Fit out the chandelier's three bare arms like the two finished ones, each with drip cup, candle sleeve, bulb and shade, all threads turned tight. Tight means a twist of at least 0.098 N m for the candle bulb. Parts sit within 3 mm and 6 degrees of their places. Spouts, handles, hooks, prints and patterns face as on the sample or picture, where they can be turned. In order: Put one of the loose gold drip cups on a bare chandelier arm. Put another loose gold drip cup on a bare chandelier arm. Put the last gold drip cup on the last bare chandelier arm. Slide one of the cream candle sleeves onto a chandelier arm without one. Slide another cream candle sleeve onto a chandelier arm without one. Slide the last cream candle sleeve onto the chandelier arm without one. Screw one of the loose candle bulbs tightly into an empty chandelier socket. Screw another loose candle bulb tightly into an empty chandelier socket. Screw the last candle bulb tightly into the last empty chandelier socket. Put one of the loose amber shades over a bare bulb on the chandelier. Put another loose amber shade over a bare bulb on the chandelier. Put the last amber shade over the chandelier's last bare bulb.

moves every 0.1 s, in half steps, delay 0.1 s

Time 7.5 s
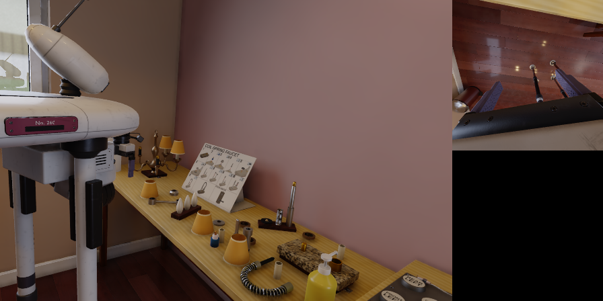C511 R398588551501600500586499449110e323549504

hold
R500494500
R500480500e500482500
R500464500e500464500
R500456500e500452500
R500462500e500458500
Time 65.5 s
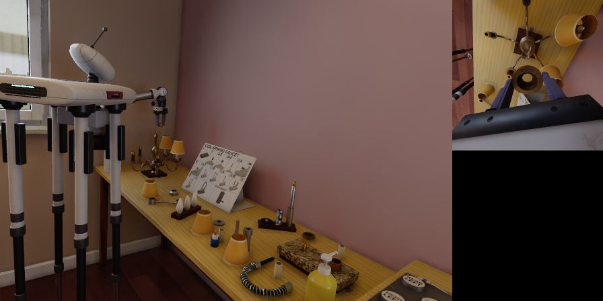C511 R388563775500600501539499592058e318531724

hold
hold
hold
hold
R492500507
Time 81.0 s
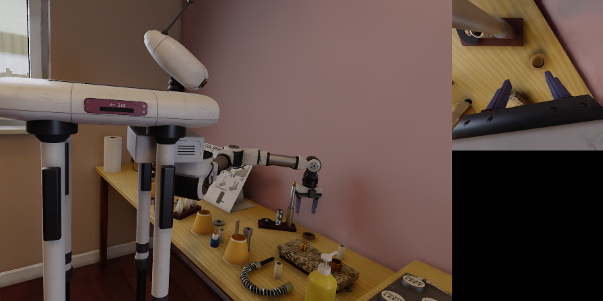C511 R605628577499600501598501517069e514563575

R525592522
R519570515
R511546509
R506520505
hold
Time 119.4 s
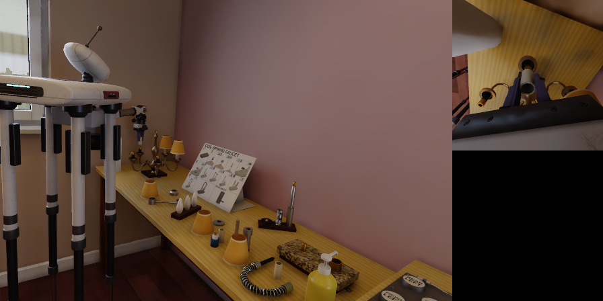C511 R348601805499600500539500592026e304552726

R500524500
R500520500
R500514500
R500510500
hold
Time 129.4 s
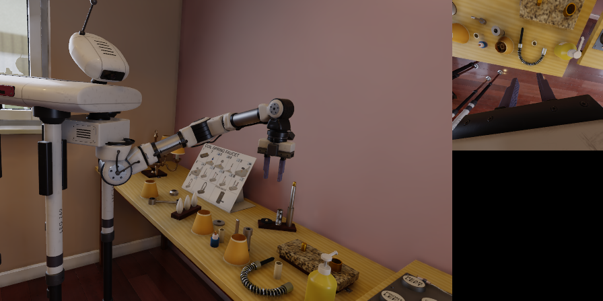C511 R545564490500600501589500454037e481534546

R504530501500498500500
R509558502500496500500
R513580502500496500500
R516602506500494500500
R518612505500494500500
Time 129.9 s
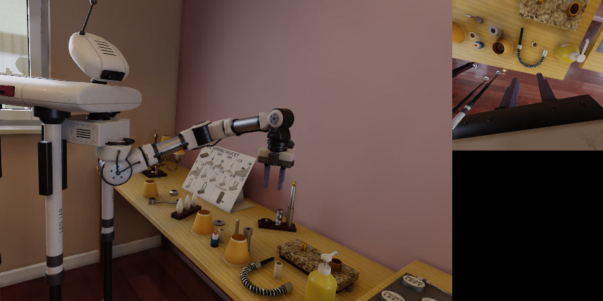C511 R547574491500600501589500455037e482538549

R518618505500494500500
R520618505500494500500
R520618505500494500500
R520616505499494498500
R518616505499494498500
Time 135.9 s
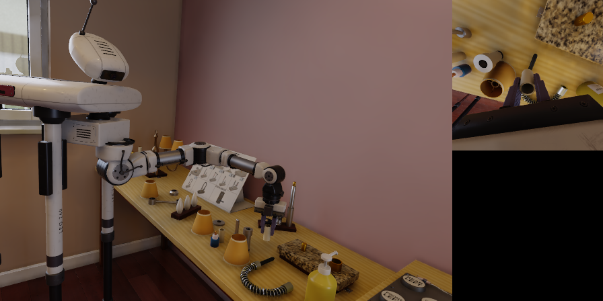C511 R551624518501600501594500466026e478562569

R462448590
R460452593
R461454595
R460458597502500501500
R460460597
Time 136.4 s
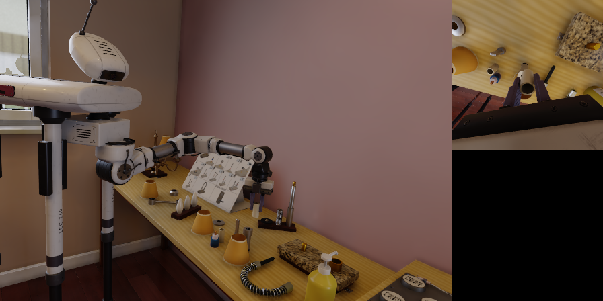C511 R541611541501600501594500466026e463555583

R458462598
R458462598
R460462597
R462460597
R463464588
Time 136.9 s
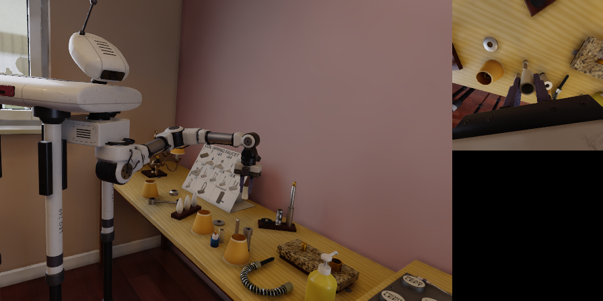C511 R530601566500600501594500466026e446551593

R468470576
R476478555
R485486536
R492494517
R498498507
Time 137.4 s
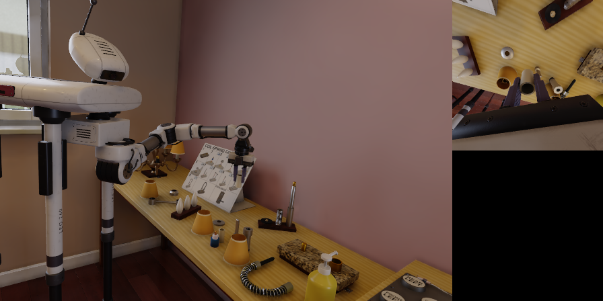C511 R524595581500600501594500466026e436548597

hold
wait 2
B500501502
B498504509
B496509519
B494514531
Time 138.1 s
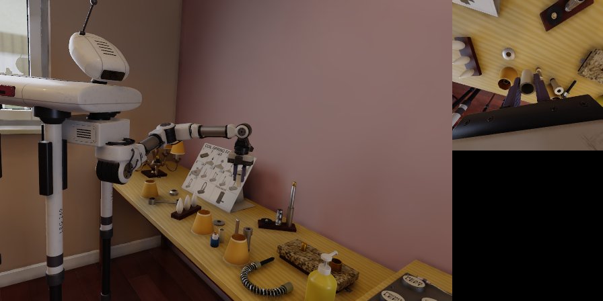C511 R524595583500600502594500467026e435548599

B492518542
B490522552
B488526560
B486529567
B484531573
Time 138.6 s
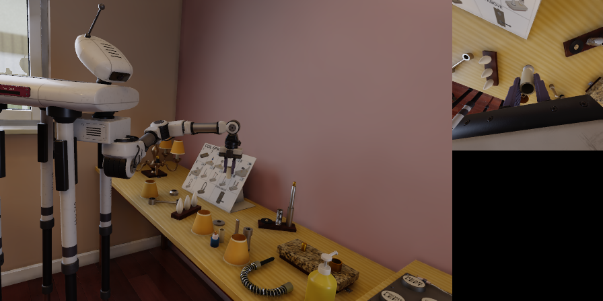C511 R511595619500600502598501481026e421548621

B483533578
B482535582
B482536584
B482536585
B482536584
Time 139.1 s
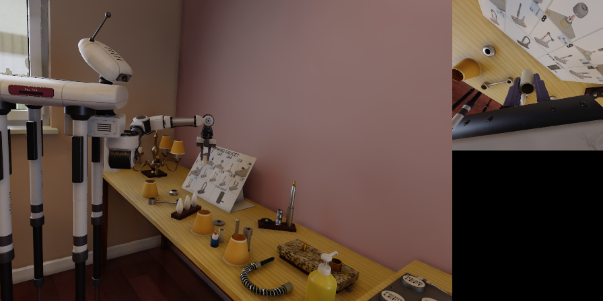C511 R474595678499600501600500508026e387548656

B482535581
B483533577
B485530572
B487527565
B489524557
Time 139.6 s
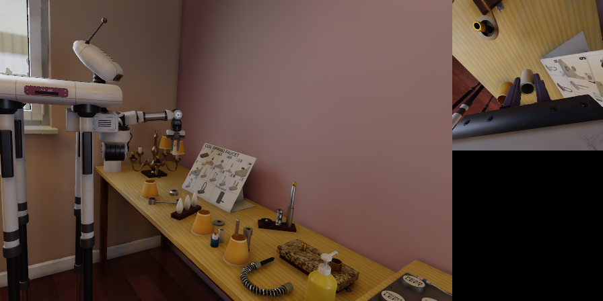C511 R421595725499600501594500535026e344548680

B490521548
B492517539
B494512528
B497507517
hold
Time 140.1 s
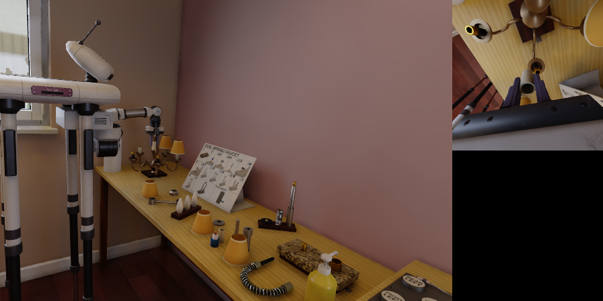C511 R386595745499600501587500550026e317548688

hold
hold
hold
hold
R506502498
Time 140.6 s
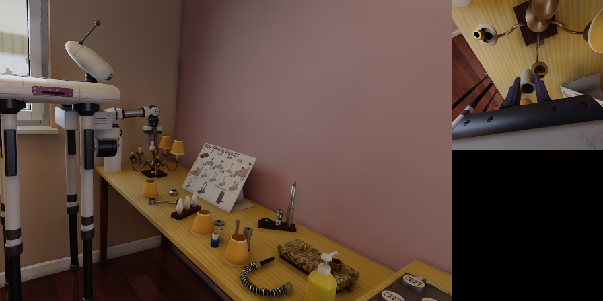C511 R384595746499600501586500551026e315548689

R513504496500502500500
R526510495
R534514494500504500500
R540516493500504500500
R539516491500504500500
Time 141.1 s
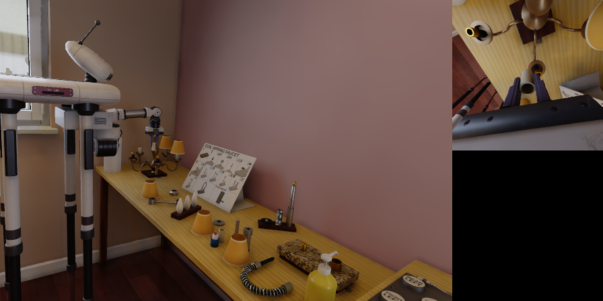C511 R388596745499600501587500549026e318549690

R533520492500504500500
R526524495
R514528498
R506526498
R500524500
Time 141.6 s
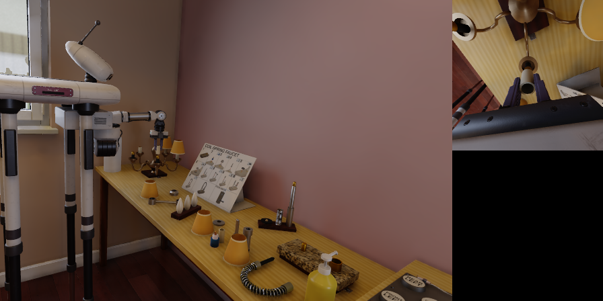C511 R396602744499600501588501547026e322551693

R500520500
R500516500
R500512500
hold
hold
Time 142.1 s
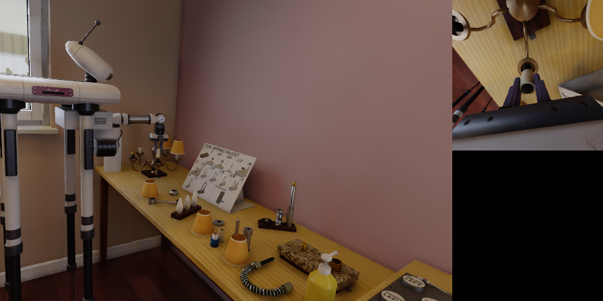C511 R396607744499600501588501547026e321553693

hold
R500510500
R500522500
R500540500
R501550502
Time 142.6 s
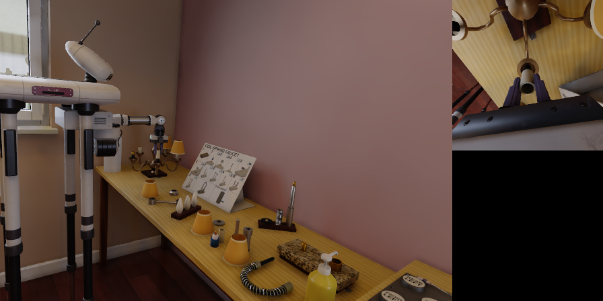C511 R396610744499600501588501547026e321554693

R501552502
R500544500
R500530500
R500516500
hold
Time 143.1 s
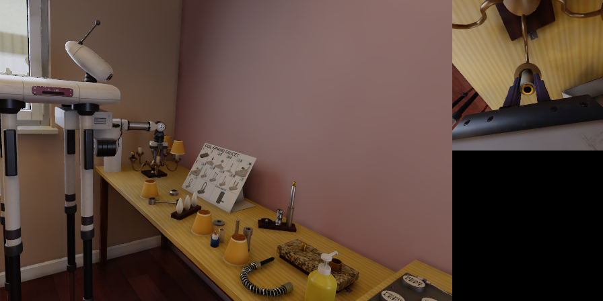C511 R396619744499600501588500547026e320560694

hold
R501508502500500500512
hold
hold
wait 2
R500500500
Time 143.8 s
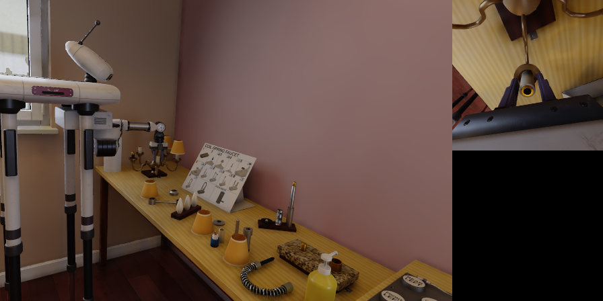C511 R396621744499600501588501547037e320560694

hold
hold
hold
R500486500
R499470498
R503448495
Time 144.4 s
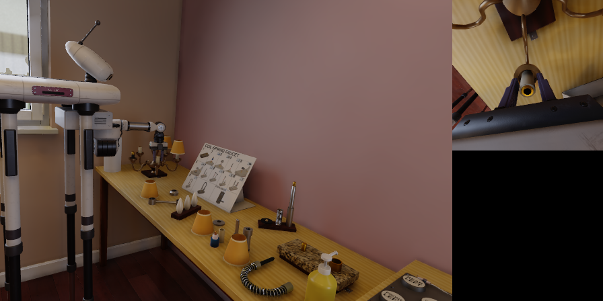C511 R396620744499600501588500547037e320560694

R506434486500496500500
R518436468500492500500
R530450445500486500500
R542474423500480500500
R552494406498476501500
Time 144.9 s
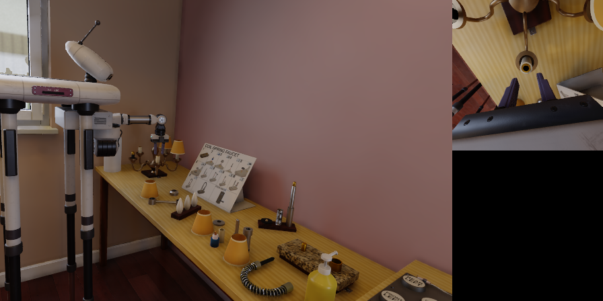C511 R399606738499600502586500552037e321552693

R553508397498472501500
R557512396498472499500
R555514396499472498500
R557514396499472498500
R555514396498472501500
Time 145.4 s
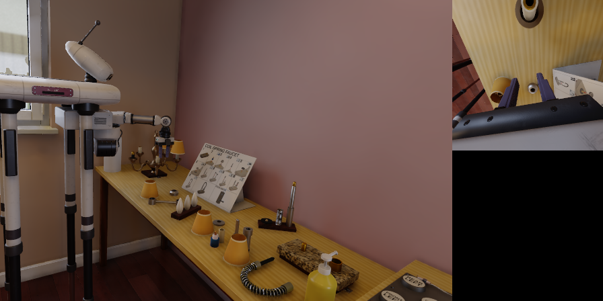C511 R413606713499600501572500570037e325548693

R555514396498472501500
R556514398498472501500
R557512396499472498500
R555512396499472498500
R555514396499472498500e576492511
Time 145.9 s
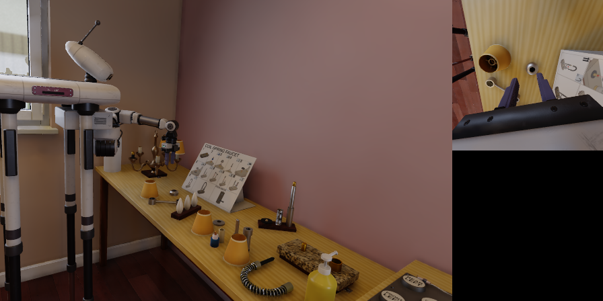C511 R427610687499600501553500585037e338544696

R556514398500472500500e587520518
R558512398499472498500e594522514
R558512398498472499500e595508505
R558512398498472499500e602490493
R557512396499472498500e608488485
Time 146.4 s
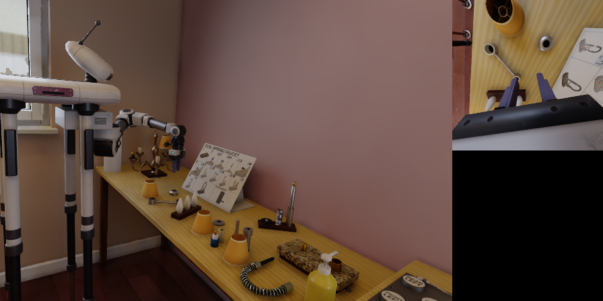C511 R441613662499600500531500595037e360544699

R558512398500472500500
R558512398500472500500e612510478
R558512398499470498500e612528476
R555514396499472498500e609524466
R558512398499472498500e605508455
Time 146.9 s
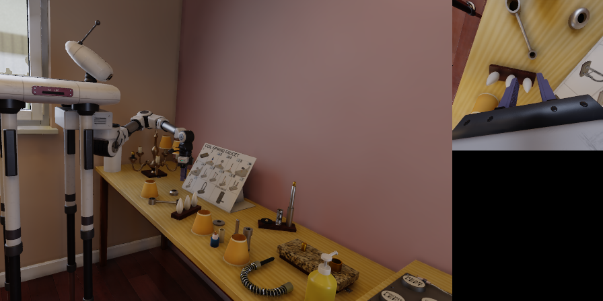C511 R456616636499600500508500600037e388545694

R558512398499472498500
R558510398499472498500
R558512398499472498500
R557512396499472498500
R557512396498472499500
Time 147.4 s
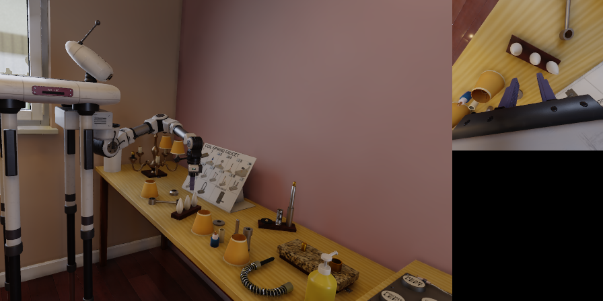C511 R470619610500600500483500599037e413546679

R557512396498472499500
R558510398499472498500
R557510396500472500500
R557510396500472500500
R557512396499472498500
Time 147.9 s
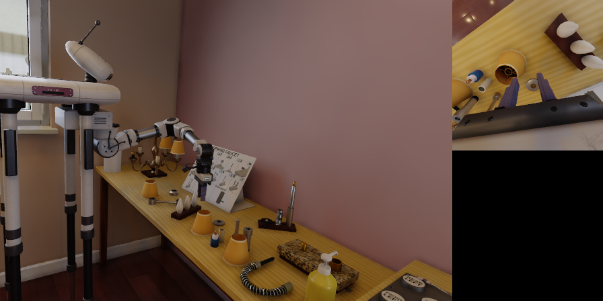C511 R484622584500600500460500592037e433548657

R557512396499474498500
R558512398498474499500
R556518400498472499500
R554528405499472498500
R543538421499474498500
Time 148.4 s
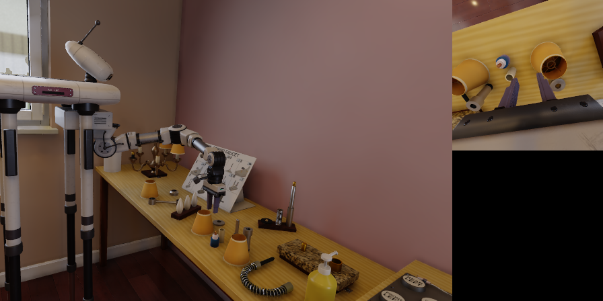C511 R498626558500600500439500579037e445554630

R535546440499478498500
R521542467499484498500
R512534484500490500500
R505518496
hold
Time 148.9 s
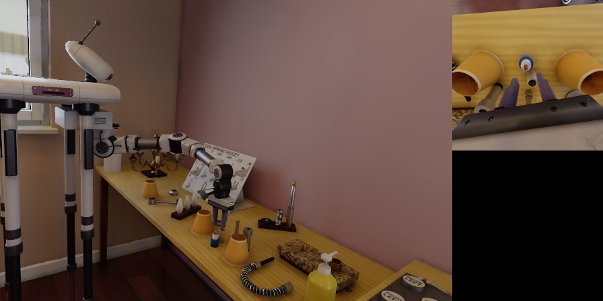C511 R506636545501600501427500568037e448562613

R500500500499500498500
hold
R500500500
R501498502
R504498505
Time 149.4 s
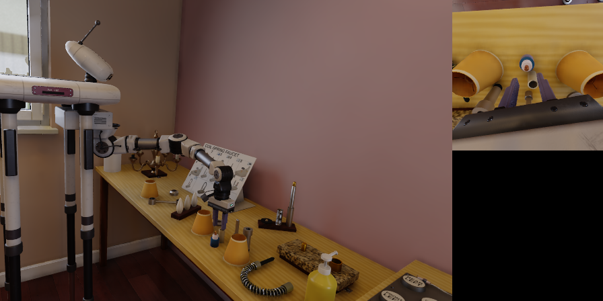C511 R506637545501600501426501567037e448562613

R506500513
R510500520
R511502524
R513504523
R510514520
